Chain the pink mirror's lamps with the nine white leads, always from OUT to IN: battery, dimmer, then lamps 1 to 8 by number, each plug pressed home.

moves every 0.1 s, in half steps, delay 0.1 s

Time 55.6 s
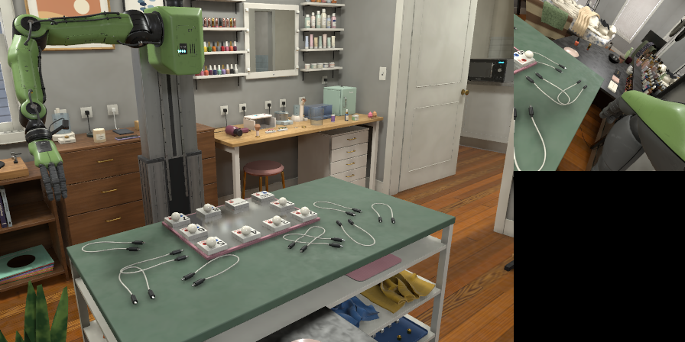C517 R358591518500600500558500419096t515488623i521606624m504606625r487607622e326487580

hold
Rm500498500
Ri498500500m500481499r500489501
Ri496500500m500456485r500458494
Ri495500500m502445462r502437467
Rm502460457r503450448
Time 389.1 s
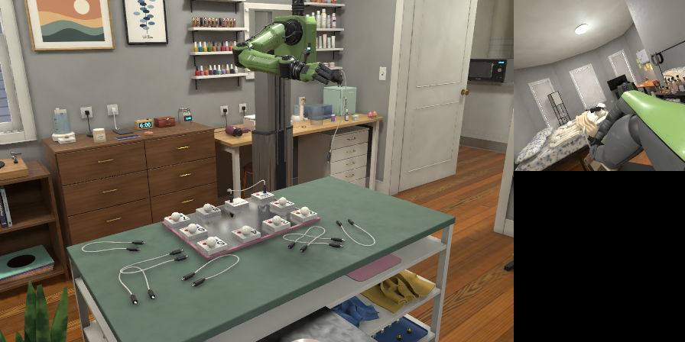C517 R569528610589540477490468406000t515537624i516558625m507545563r490543556e485509702

R527502520492476468500
R527502520492478468500
R528500518492482468500
R528500518491484471500
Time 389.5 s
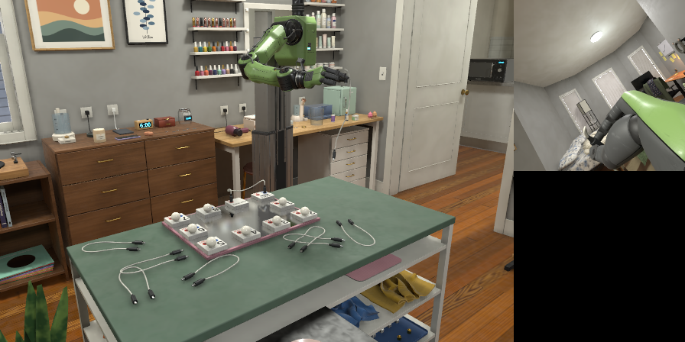C517 R575527614598518492499465407000t515537624i516558625m507545563r490543556e493522703

R528502518491486474500
R527502517492490475500
R524500514493492479500
R522500511496494483500
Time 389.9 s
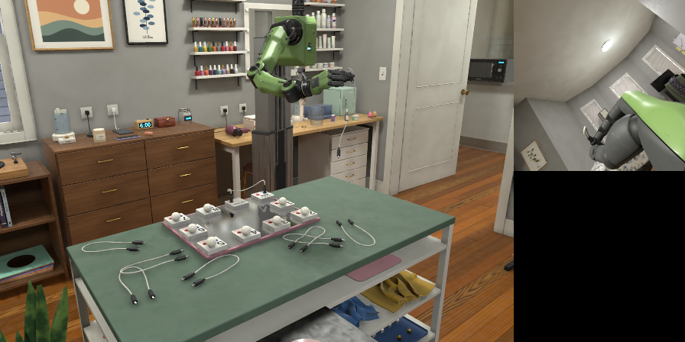C517 R580527618600499501500459409000t515537624i516558625m507545563r490543556e503531704

R518500509496496485500
R515500508497496490500
R509498505498498494500
hold
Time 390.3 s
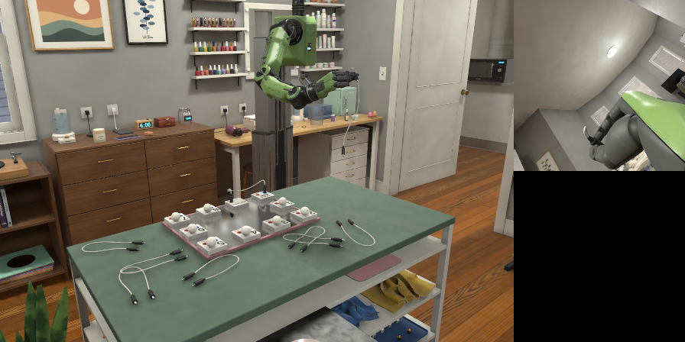C517 R584527620599488505499456410000t515537624i516558625m507545563r490543556e509534704

hold
R500500500
hold
hold
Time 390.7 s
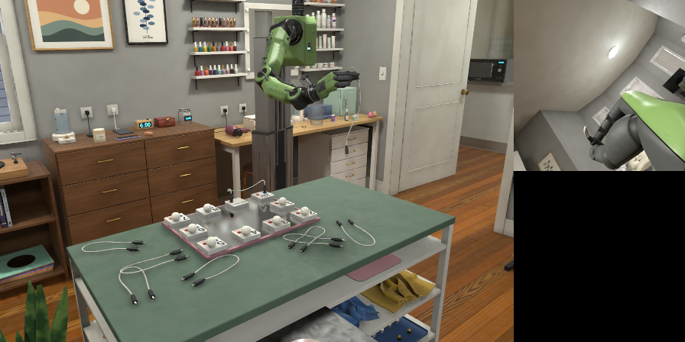C517 R585526620599487505499456410000t515537624i516558625m507545563r490543556e510535704

hold
B501500500
B510500502
B526500506
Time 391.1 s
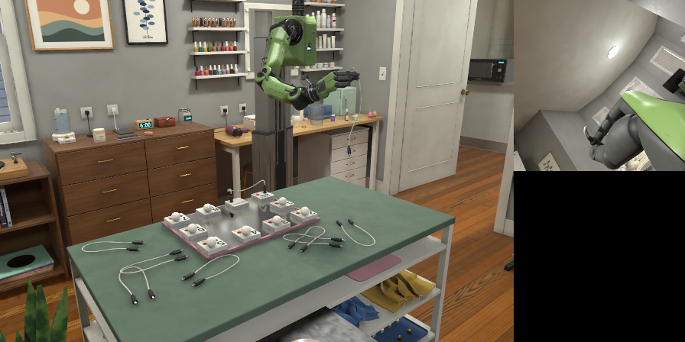C517 R585526620599487505499456410000t515537624i516558625m507545563r490543556e510535704

B542500510
B552501512
B555501513
B551501511
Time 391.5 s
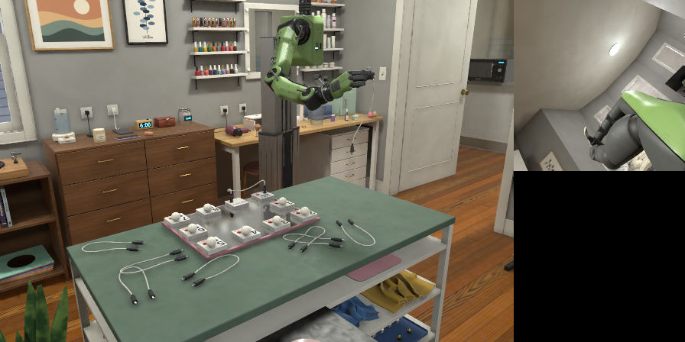C517 R600526612599487507501455410000t515537624i516558625m507545563r490543556e524535695

B541500508
B525500504
B509500499
B500500490
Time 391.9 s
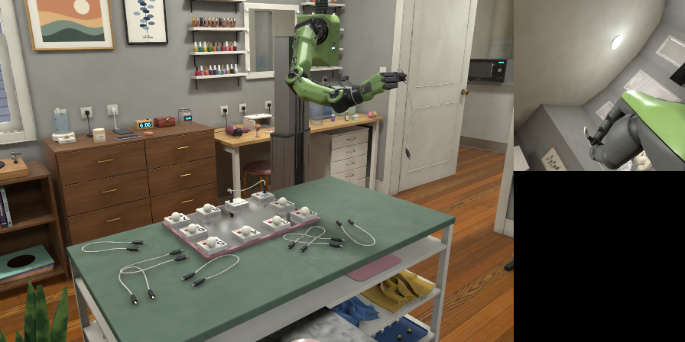C517 R621527603599488510503456410000t515537624i516558625m507545563r490543556e541535684

B498500477
R496498501 B499500462
R499502496 B500500449
R499502496 B501500439
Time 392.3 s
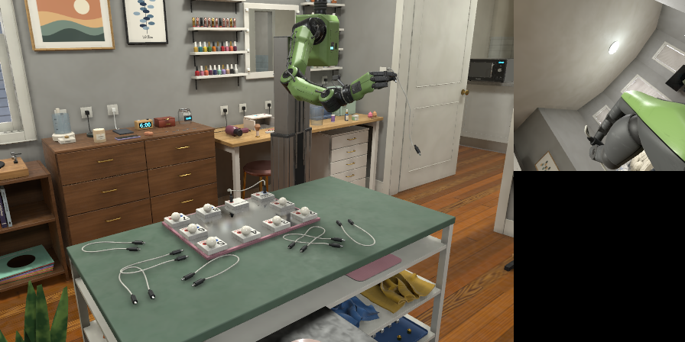C517 R608526601599487504498455410000t515537624i516558625m507545563r490543556e535535686

B500500431
R496498501 B500500424
B500500420
B500500419
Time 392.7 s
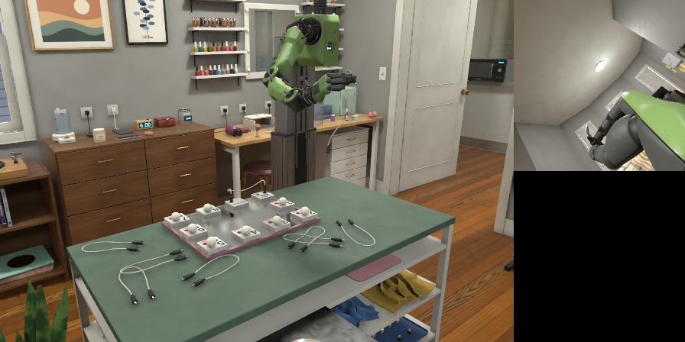C517 R571527596598487485481456412000t515537624i516558625m507545563r490543556e515535694

B500500421
B500500425
B500500431
B500500439
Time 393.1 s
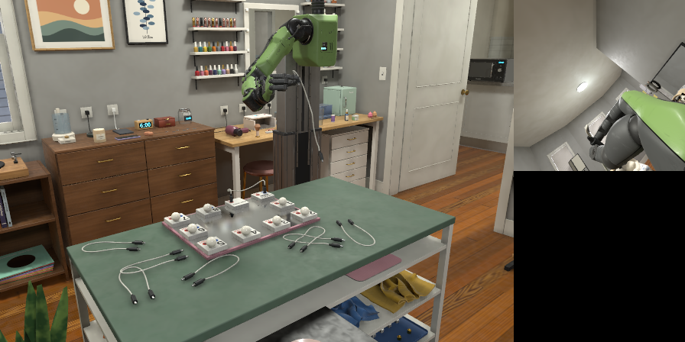C517 R526527601592487464462456419000t515537624i516558625m507545563r490543556e493534708

B500500450
R504500499 B500500461
R506500498 B500500475
R507500499 B500500488
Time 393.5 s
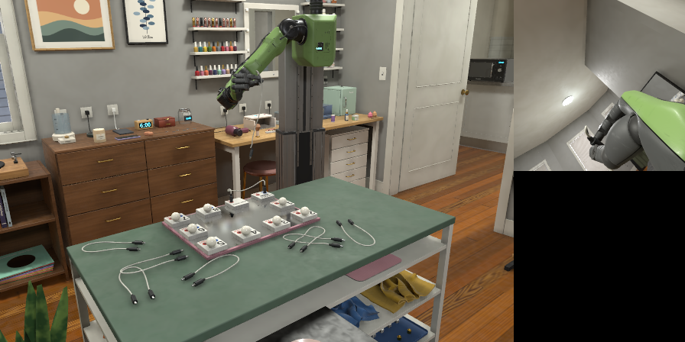C517 R497527610586487450450456426000t515537624i516558625m507545563r490543556e481535721

R507500499
hold
hold
R500498500
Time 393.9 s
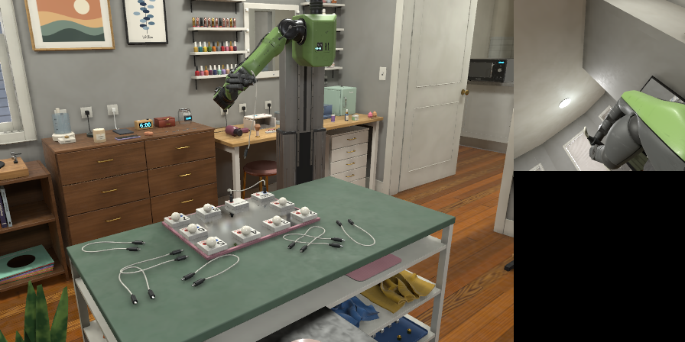C517 R494527611585488448449456427000t515537624i516558625m507545563r490543556e480535723

hold
hold
hold
hold
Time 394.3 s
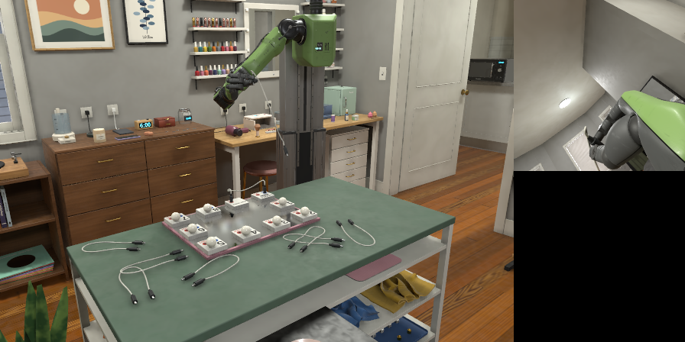C517 R494526611585487448449456427000t515537624i516558625m507545563r490543556e480535722

hold
hold
hold
hold
